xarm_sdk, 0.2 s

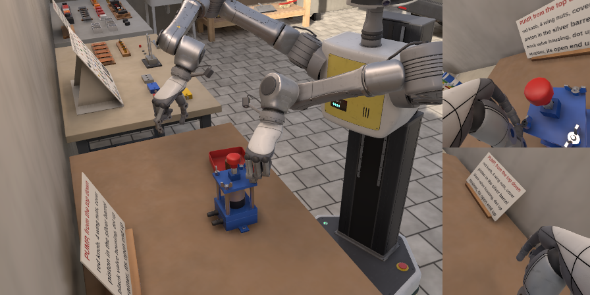R 649 -291 172, 0 0 -100, 100 0 0, 42, tips 12 11 130, 16 90 131, 7 47 80, -11 44 71. L 644 68 146, 0 0 -100, -92 -40 0, 0, tips 18 -42 122, 19 -59 124, 7 -49 68, -12 -46 60. Camera 1304 718 785, -55 -66 -51, -75 66 -5
right.set_servo_cartesian([648.8, -291.4, 171.8, -179.9, -0.2, 89.9])
right.set_gripper_position(341)
right.move_thumb(12.4, 10.8, 130.0)
right.move_index(16.4, 90.3, 131.3)
right.move_middle(7.0, 46.7, 80.3)
right.move_ring(-10.6, 43.6, 71.2)
left.set_servo_cartesian([644.3, 68.0, 145.8, 180.0, 0.0, -66.4])
left.set_gripper_position(0)
left.move_thumb(18.2, -41.8, 121.8)
left.move_index(19.4, -59.0, 123.6)
left.move_middle(7.1, -48.6, 67.5)
left.move_ring(-11.6, -46.4, 59.9)

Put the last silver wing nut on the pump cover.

right.set_servo_cartesian([648.7, -291.5, 171.8, -179.9, -0.2, 89.9])
right.set_gripper_position(342)
right.move_thumb(11.9, 10.8, 129.9)
right.move_index(16.3, 89.6, 131.3)
right.move_middle(7.0, 46.7, 80.4)
right.move_ring(-10.6, 43.6, 71.3)
left.set_servo_cartesian([644.2, 68.0, 145.9, 180.0, 0.0, -66.4])
left.set_gripper_position(1)
left.move_thumb(18.4, -41.4, 121.7)
left.move_index(19.5, -58.2, 123.1)
left.move_middle(7.0, -47.8, 68.2)
left.move_ring(-11.6, -46.5, 59.8)
